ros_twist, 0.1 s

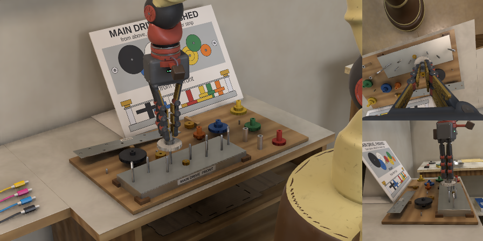R 545 -87 128, 0 0 -100, 53 85 0, 11. Camera -222 885 732, 54 -72 -43, -81 -59 -3

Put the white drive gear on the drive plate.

twist: {linear: {x: 0.001, y: -0.009, z: -0.017}, angular: {x: 0.00, y: 0.00, z: 0.00}}
gripper: {position: 0.000}
